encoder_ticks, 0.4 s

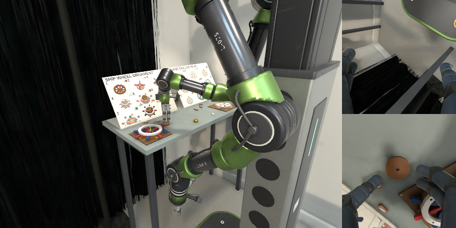R joints -34 6 100 -36 -86 -119, 487 -27 847, 1 0 -100, -86 51 0, 53, tips 0 -36 145, 12 35 146, -12 35 146. L joints 2 -40 91 1 -43 -71, 177 138 618, 34 -60 -72, -17 71 -68, 126, tips 0 75 145, 12 -74 147, -12 -74 147. Torso joints 641. Base. Camera -269 586 1225, 71 -62 -35, -67 -74 -4
1666,2111,3188,1643,1066,690,53,0,-36,145,12,35,146,-12,35,146,2069,1596,3083,2056,1563,1236,126,0,75,145,12,-74,147,-12,-74,147,641,0,0,2048

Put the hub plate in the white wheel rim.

1670,2106,3150,1641,1103,713,54,0,-36,145,12,35,146,-12,35,146,2069,1596,3083,2056,1563,1236,126,0,75,145,12,-74,147,-12,-74,147,641,0,0,2048
